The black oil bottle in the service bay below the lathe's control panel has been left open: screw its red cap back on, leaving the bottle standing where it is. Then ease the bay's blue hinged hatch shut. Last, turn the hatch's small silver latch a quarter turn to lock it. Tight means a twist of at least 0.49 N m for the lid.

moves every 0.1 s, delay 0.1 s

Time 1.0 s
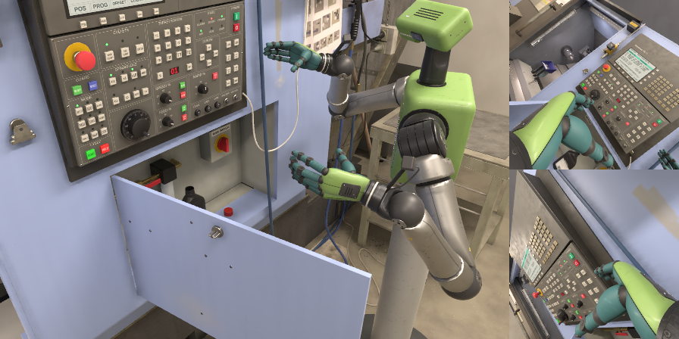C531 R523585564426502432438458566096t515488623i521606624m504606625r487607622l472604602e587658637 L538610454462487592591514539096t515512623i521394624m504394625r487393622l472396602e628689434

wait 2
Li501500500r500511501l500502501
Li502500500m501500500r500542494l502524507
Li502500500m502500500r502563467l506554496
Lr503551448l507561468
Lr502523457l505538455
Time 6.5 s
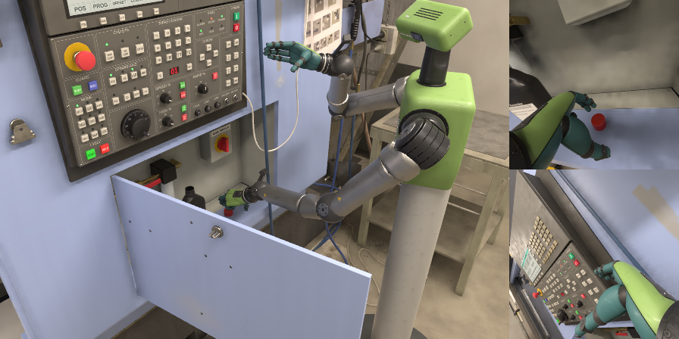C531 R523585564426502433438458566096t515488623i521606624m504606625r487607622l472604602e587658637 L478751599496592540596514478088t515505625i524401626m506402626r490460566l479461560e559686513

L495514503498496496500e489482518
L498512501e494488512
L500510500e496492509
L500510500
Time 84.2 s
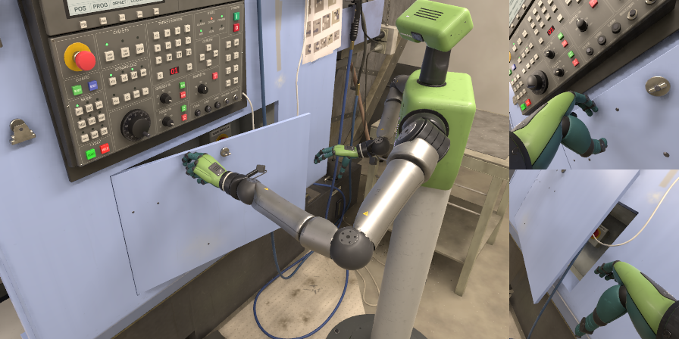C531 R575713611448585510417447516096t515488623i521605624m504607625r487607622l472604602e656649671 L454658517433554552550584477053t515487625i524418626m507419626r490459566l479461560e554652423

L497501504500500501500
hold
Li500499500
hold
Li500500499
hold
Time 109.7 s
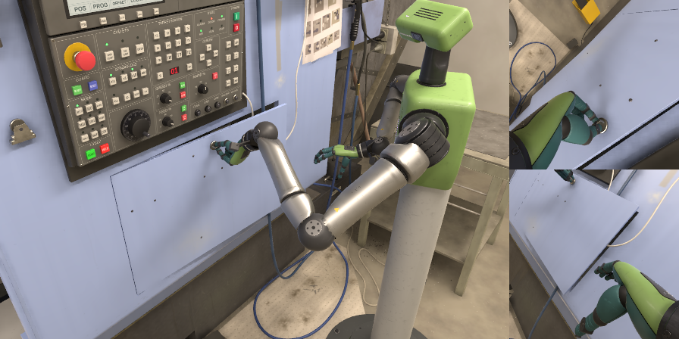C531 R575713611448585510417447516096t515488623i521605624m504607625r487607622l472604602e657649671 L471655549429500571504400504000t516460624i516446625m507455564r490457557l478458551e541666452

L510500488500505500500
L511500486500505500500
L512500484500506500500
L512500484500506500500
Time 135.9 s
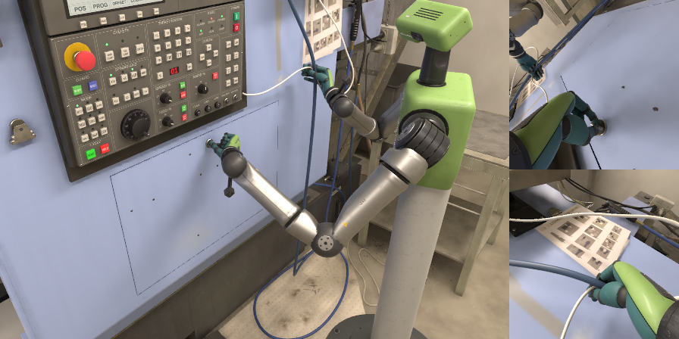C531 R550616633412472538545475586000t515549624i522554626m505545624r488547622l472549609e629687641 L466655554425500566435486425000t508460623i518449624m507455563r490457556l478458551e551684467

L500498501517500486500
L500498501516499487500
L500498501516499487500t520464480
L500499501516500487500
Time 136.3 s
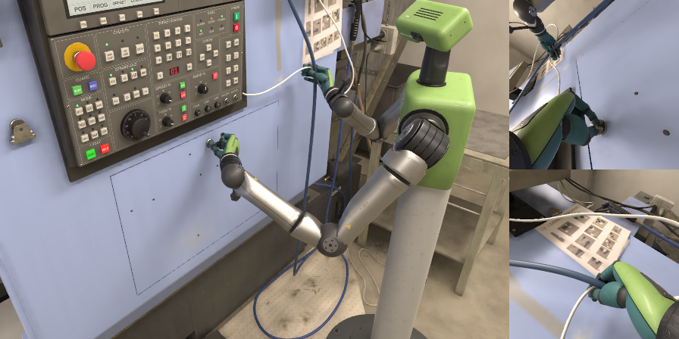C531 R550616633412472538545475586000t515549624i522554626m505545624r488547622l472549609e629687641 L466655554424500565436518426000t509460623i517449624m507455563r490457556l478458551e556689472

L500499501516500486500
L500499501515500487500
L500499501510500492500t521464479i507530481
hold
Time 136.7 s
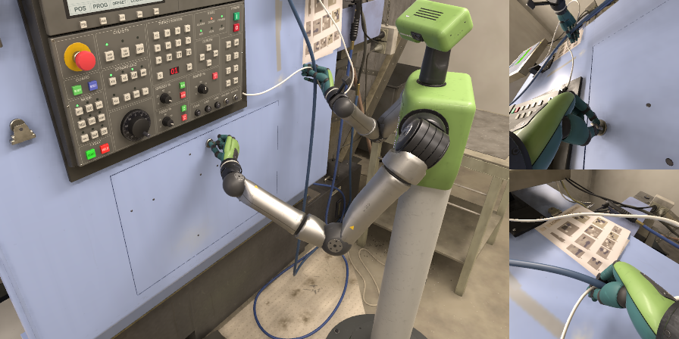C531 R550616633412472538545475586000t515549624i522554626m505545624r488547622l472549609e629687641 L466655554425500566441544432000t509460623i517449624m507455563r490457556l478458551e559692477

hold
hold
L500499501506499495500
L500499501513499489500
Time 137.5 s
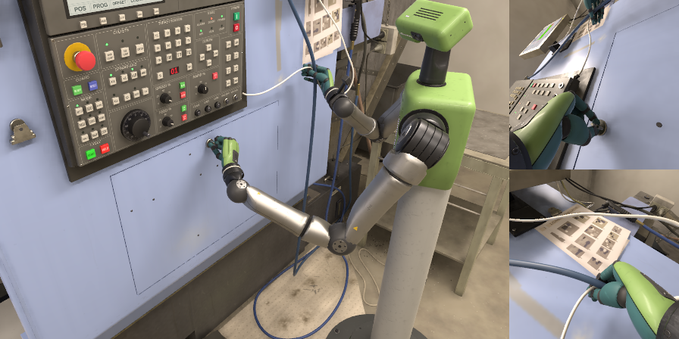C531 R550616633412472538545475586000t515549624i522554626m505545624r488547622l472549609e629687641 L466655554425501566455573448000t509460623i517449624m507455563r490457556l478458551e564696480

L500500501515500488500e508505503
L500500501512500490500e507504502
L500500501507499494500e504502501
hold
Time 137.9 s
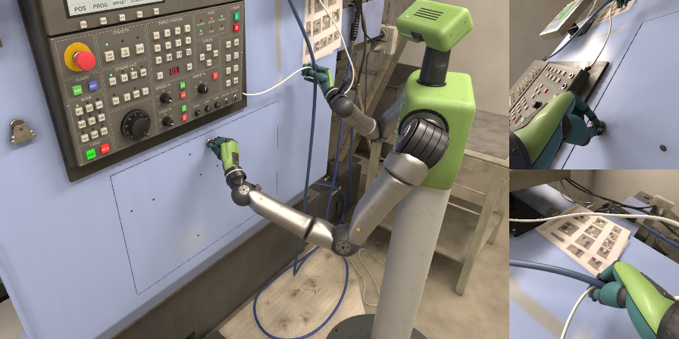C531 R550616633412472538545475586000t515549624i522554626m505545624r488547622l472549609e629687641 L466655554425500566466586462000t507460623i517449624m507455563r490457556l478458551e566697481

hold
L500500500499500501500t516471487i504522488
L500500500497500502500t507490497i501508497
L500500500495499504500t500501500i500499500
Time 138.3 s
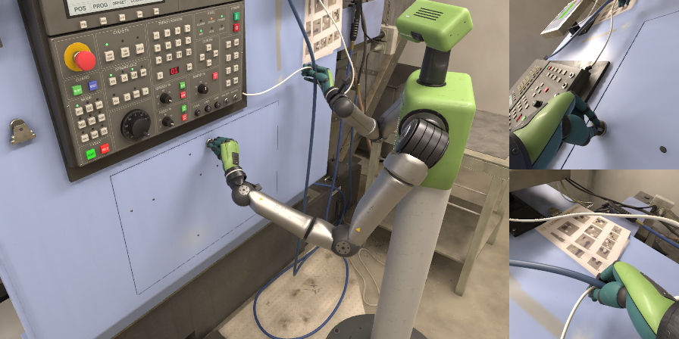C531 R550616633412472538545475586000t515549624i522554626m505545624r488547622l472549609e629687641 L466655554425500566465585460000t507460623i517449624m507455563r490457556l478458551e566696479

L501500500493499507500t500502500i500499500
L501500500490500509500i500498500
L501500499486500512500t501502500i499498500
L505501495482500515500t503506500i499493500m500500502r500501501l500501501
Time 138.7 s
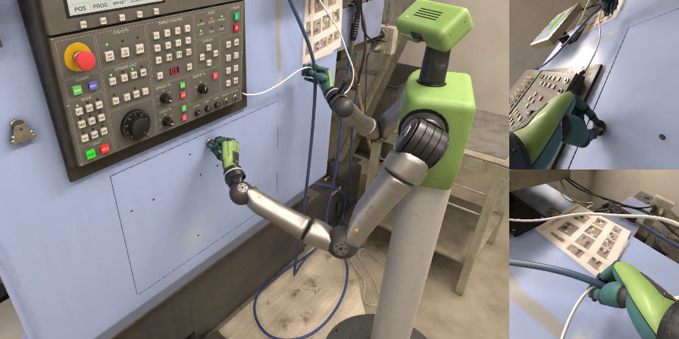C531 R550616633412472538545475586000t515549624i522554626m505545624r488547622l472549609e629687641 L467655554424500565455572448000t506463623i517446624m507455563r490457556l478458551e562694475

L510500491479500518500t506513501i498486501r500500503l500500503
L516500486477500520500t506516501i498481501m500501507r500501504l500501503
L520500483476500521500t505517501i499480501m500501504r501503505l501503504e499487459
L523501480478501519500t503516500i499482500m500501507r500502506l501502505
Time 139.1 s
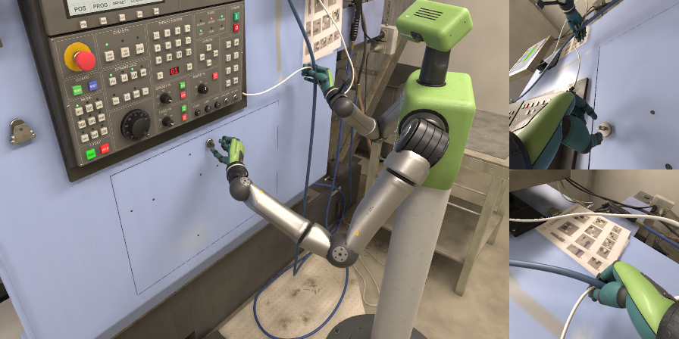C531 R550616633412472538545475586000t515549624i522554626m505545624r488547622l472549609e629687641 L473655549424500565439536429023t513479624i515427625m507456569r490458560l478460555e560689459

L526501478481501516500t502511500i500489500m500500505l500500503
L527500477485501512500l500499503
L525499479489500509500m500500502r500500502
L522500481493500507500
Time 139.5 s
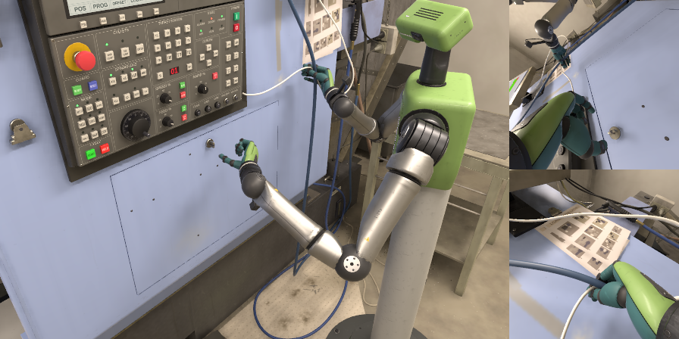C531 R550616633412472538545475586000t515549624i522554626m505545624r488547622l472549609e629687641 L484655539424500565435506424039t514490624i515416625m507456573r490459565l478460559e565683441

L518500484496501504500
L512500489498501502500
L506500495
L503500498
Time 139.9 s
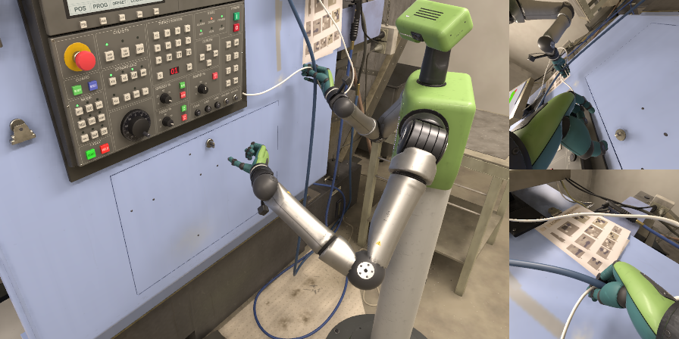C531 R550616633412472538545475586000t515549624i522554626m505545624r488547622l472549609e629687641 L489655534425500566434500425039t515491624i515416625m507457574r490459566l478460559e569682435

hold
hold
hold
R497502496
R494506491499500499500
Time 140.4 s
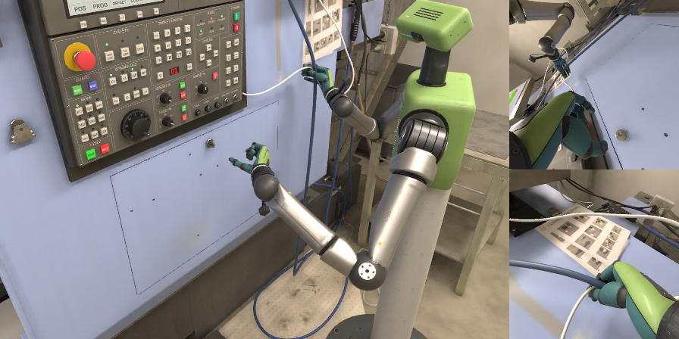C531 R550616633412472538545475586000t515549624i522554626m505545624r488547622l472549609e629688640 L490655534425500566434500425039t515491624i515416625m507457574r490459566l478460559e570682435

R491509487499501498500
R489511485499501498500e488505488
R487513483499501497500
R485515481499502497500
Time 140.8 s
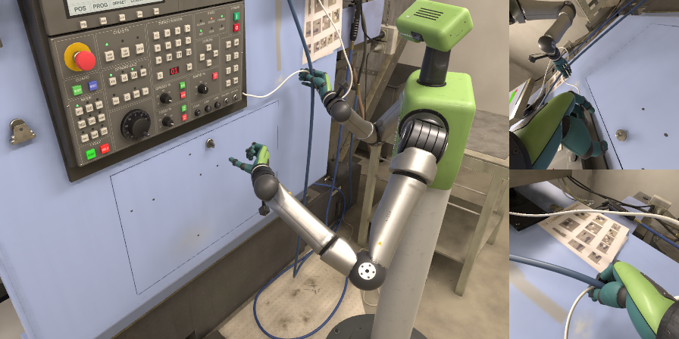C531 R546621628412475539545475586000t515549624i522554626m505545624r488547622l472549609e624690635 L490655534425500566434500425039t515491624i515416625m507457574r490459566l478460559e570682435

R484517478499502497500
R484519478499502497500i497475488
R484520479498502497500e488506480
R484520479498502497500e488504481
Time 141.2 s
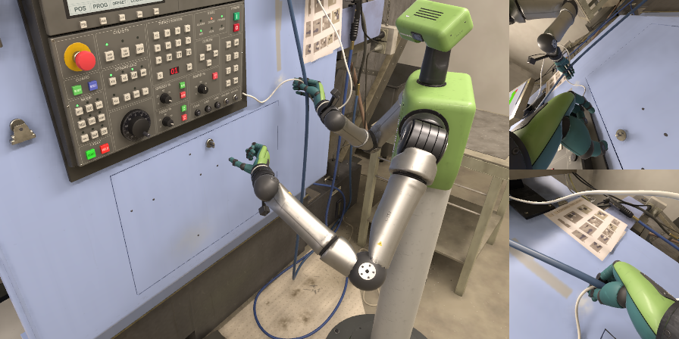C531 R539628619412480543547474584000t515550624i522555627m505545624r488547622l472549609e617693625 L490655534425500566434500425039t515491624i515416625m507457574r490459566l478460559e570682435

R483518479499501497500e489504481
R482519480499502498500e489503480
R482518482499502498500
R481518482499502497500
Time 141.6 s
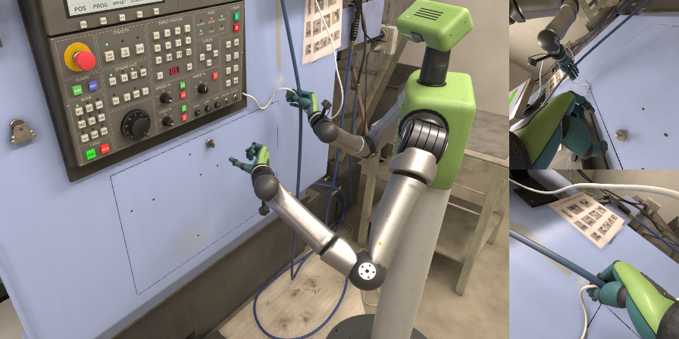C531 R531636610413484546549474583000t515550623i522554627m505545624r488547622l472549609e612695616 L490655534425500566434500425039t515491624i515416625m507457574r490459566l478460559e570682435

R481518483499501497500
R480519484498501498500
R481518484498502498500
R481518483499502497500
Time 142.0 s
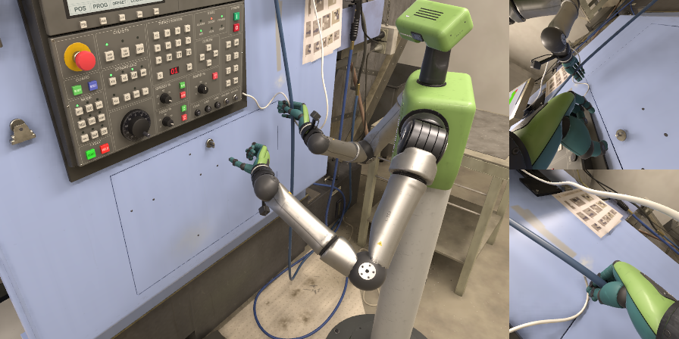C531 R523644603413488549550475583000t515550623i522554627m505545624r488547622l472549609e608695607 L490655534425500566434500425039t515491624i515416625m507457574r490459566l478460559e570682435

R483516485499501498500
R485514488499501498500e491497489
R489510491
R491508493499500499500
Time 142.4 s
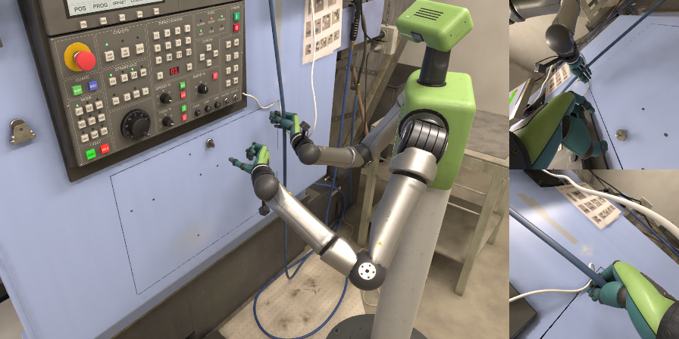C531 R517650597414491551551474582000t515550623i522554627m505545624r488547622l472549609e604694602 L490655534425500566434500425039t515491624i515416625m507457574r490459566l478460559e570682435

R493507493499500499500e494497495
R494506494e493496499
R496504497500501499500e495497500
hold
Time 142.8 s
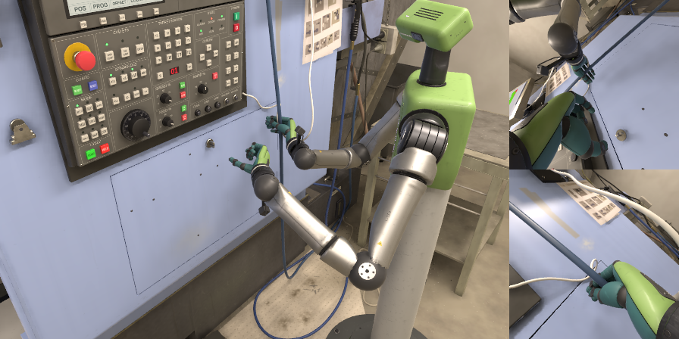C531 R513653594414493551551474582000t515550623i522554627m505545624r488547622l472549609e601693600 L490655534425500566434500425039t515491624i515416625m507457574r490459566l478460559e570682435

hold
hold
hold
hold
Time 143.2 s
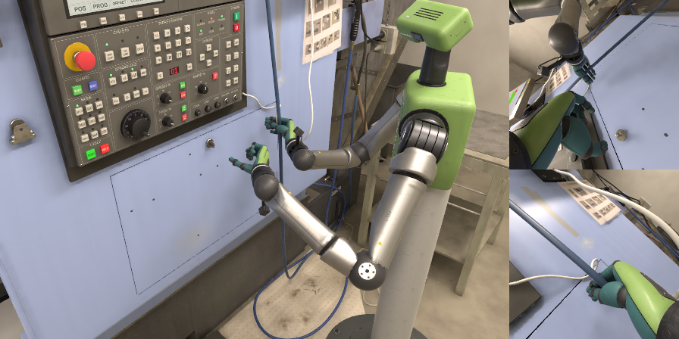C531 R513653594415493552552474582000t515550623i522554627m505545624r488547622l472549609e601693600 L490655534425500566434500425039t515491624i515416625m507457574r490459566l478460559e570682435

hold
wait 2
Rt505533480i497477489m500492495r500501500
R500500500t502516492i498490496m499505500r499510502l497510502
R501500499t500480503i500517501m499533505r498529503l496525503
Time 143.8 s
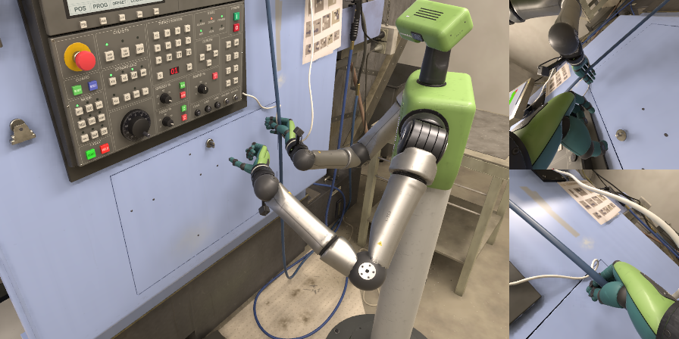C531 R513653594415493552552474582000t516550623i522555627m505545624r488548622l472549609e601693600 L490655534425500566434500425039t515491624i515416625m507457574r490459566l478460559e570682435

Rt499454502i502536499m500545502r500543500l501539499
Rt500448502i500533499m500539502r500534498l503534496
R501500499i498530495m500517497r502518497l504519495
Ri497518495m499508498r501508498l502509497
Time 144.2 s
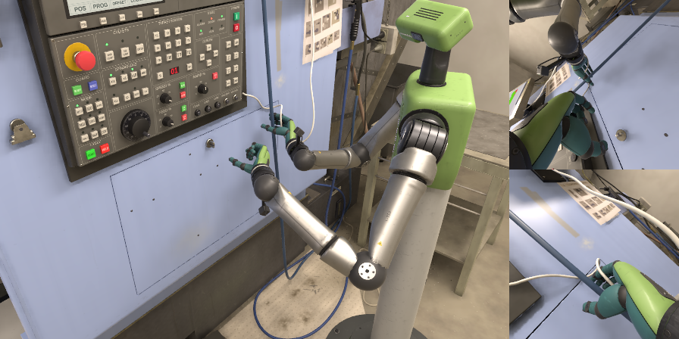C531 R514653594415493552552474582066t515507626i523589626m505589627r487590623l471590609e601693600 L490655534425500566434500425039t515491624i515416625m507457574r490459566l478460559e570682435

Rt500496499i497513496
R500500500
R501500499i500501500
Ri501497502
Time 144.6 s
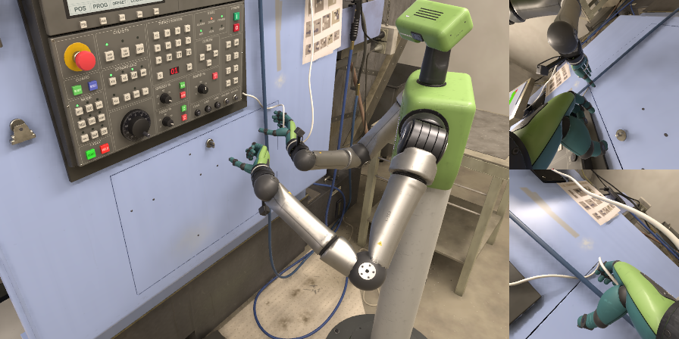C531 R514653594415493552552474582084t515500625i519604622m504594625r488595621l473595607e602693600 L490655534425500566434500425039t515491624i515416625m507457574r490459566l478460559e570682435

Ri501495502
R501500500i501493502
R501500499i501494502
R501500499i501494502
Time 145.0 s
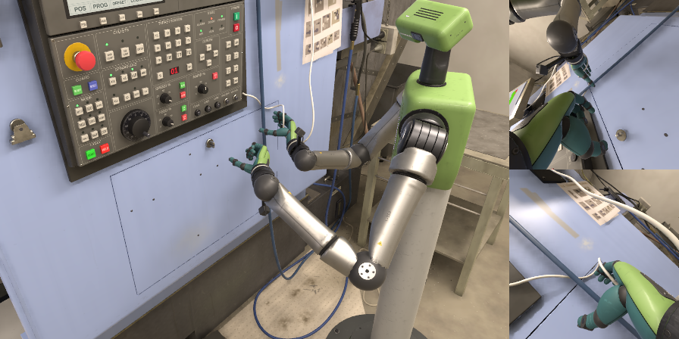C531 R515653593415493552552474582082t515499625i520599624m504594625r488595621l473595607e602693600 L490655534425500566434500425039t515491624i515416625m507457574r490459566l478460559e570682435

hold
R501500499i501496501
hold
hold
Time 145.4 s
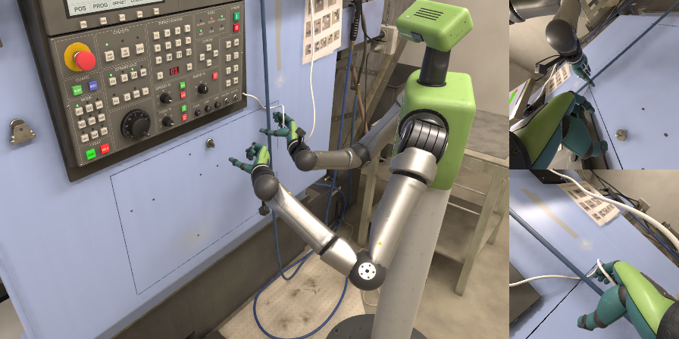C531 R515653593415493552552474582079t515499625i521593626m504594625r488595621l473595607e602693599 L490655534425500566434500425039t515491624i515416625m507457574r490459566l478460559e570682435

R500500499
R501500499
Ri500500499
R501500500i500501499
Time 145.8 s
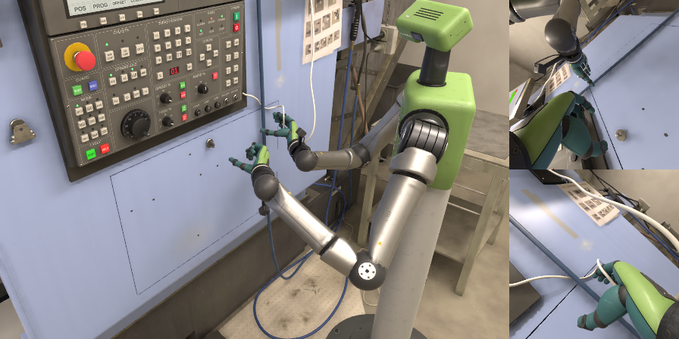C531 R515653593415493552552474582079t515499625i521593626m504594625r488595621l473595607e602693599 L490655534425500566434500425039t515491624i515416625m507457574r490459566l478460559e570682435

hold
R500500499
Ri500501500
hold
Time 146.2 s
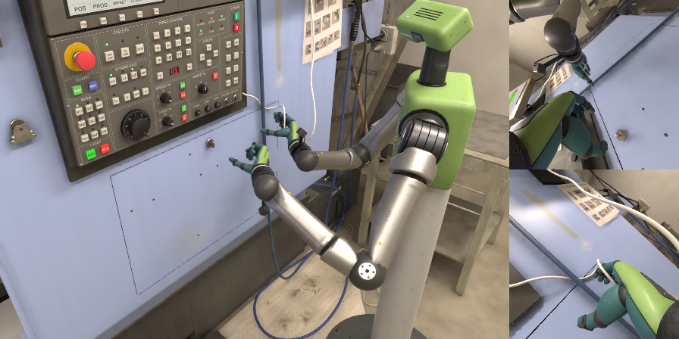C531 R516653592415493552552474582079t515499625i521594625m504594625r488595621l473595607e602693599 L490655534425500566434500425039t515491624i515416625m507457574r490459566l478460559e570682435

hold
hold
hold
hold
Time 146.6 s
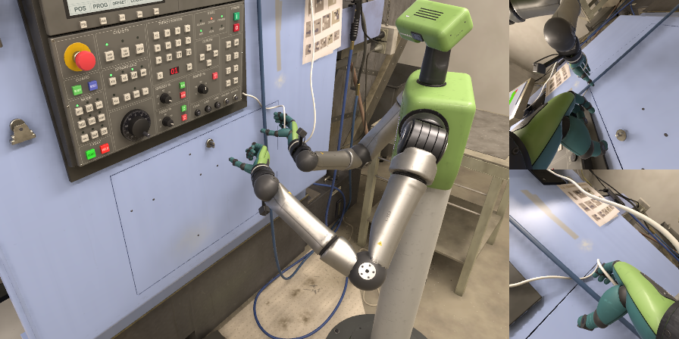C531 R516653592415493552552474582080t515499625i521594625m504594625r488595621l473595607e602693599 L490655534425500566434500425039t515491624i515416625m507457574r490459566l478460559e570682435

hold
Ri499500500
hold
hold
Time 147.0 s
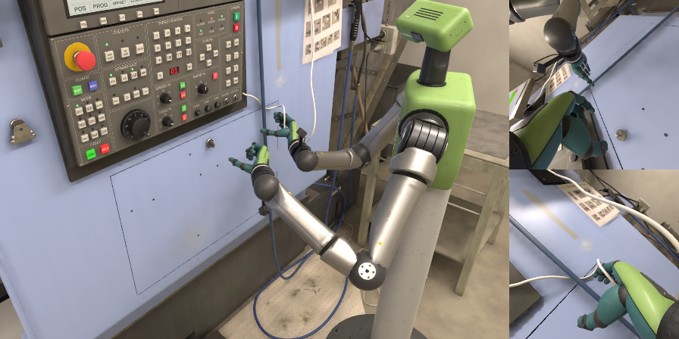C531 R516653592415493552552474582080t515499625i521595625m504594625r488595621l473595607e602693599 L490655534425500566434500425039t515491624i515416625m507457574r490459566l478460559e570682435

hold
R501505502500499499500t500497500i501503501m500503500r500503500l500503499
R501511503t500491499i501506501m500509500r500508500l499507497
R501514504499499499500t500489498i501512498m500512500r500508500l499508496
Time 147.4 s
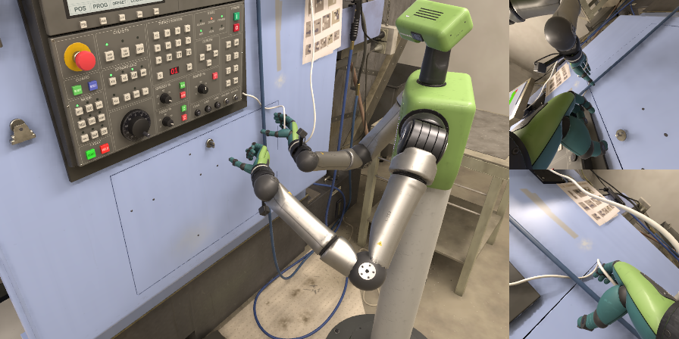C531 R516655593414494551551474582087t515496624i521599626m504598626r488599622l472598605e604694600 L490655534425499566434500425039t515491624i515416625m507457574r490459566l478460559e570682435

R501513504499498499500i501510497r500507500
R502513504i500507496r500505500l500503498
R502513504500499499500
R501513503499499498500
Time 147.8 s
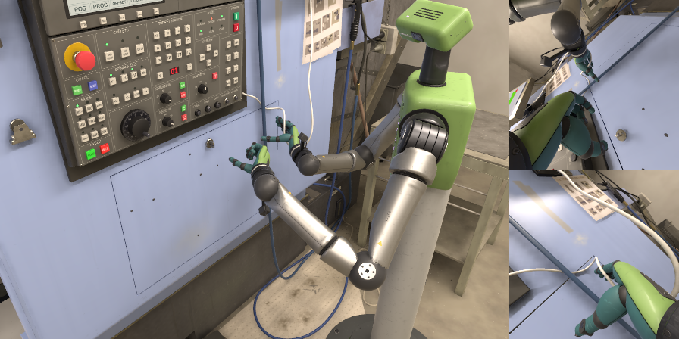C531 R517661594413495549549474583096t515488623i521606624m504606625r488607622l472602603e607696601 L490655534425499566434500425039t515491624i515416625m507457574r490459566l478460559e570682435

R501513504
R501513504499499499500
R501513504i501504498
R501513503500499499500e504501505
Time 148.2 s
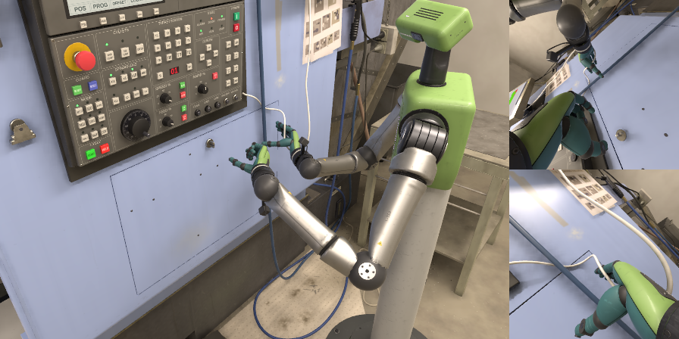C531 R517667596412498548547474584096t515488623i521606624m504606625r488607622l472602604e610697602 L490655534425500566434500425039t515491624i515416625m507457574r490459566l478460559e570682435

R501514504500499498500
R501513504
R501512503499500499500
R500507502
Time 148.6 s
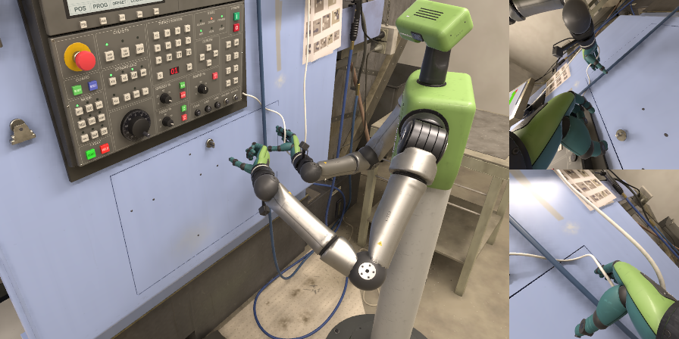C531 R517672597412499547546474585096t515488623i521606624m504606625r488607622l472602604e612698604 L490655534425499566434500425039t515491624i515416625m507457574r490459566l478460559e570682435

R500503501
hold
hold
hold
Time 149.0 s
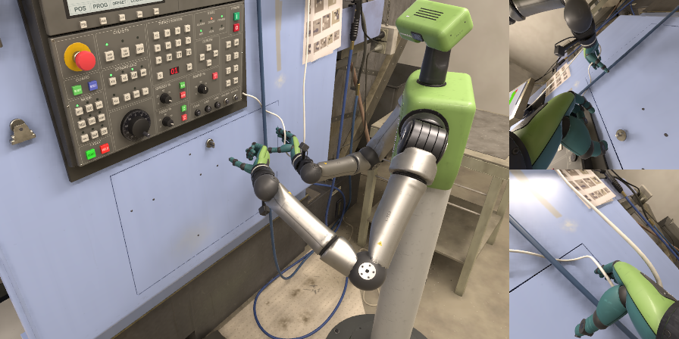C531 R517673598412501547545474585096t515488623i521606624m504606625r488607622l472602603e613698604 L490655534425500566434500425039t515491624i515416625m507457574r490459566l478460559e570682435

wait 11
Ri500504499
hold
hold
hold
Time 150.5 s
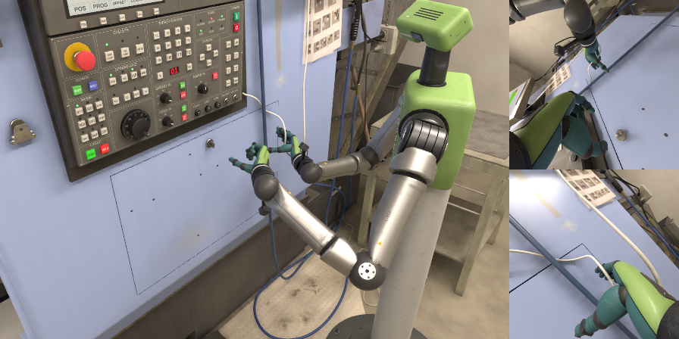C531 R517673598412501547545474585096t515488623i521609623m504606625r488607622l472603603e613698604 L490655534425500566434500425039t515491624i515416625m507457574r490459566l478460559e570682435

Ri500499501
Ri500498501
Ri500497501
Ri500498501
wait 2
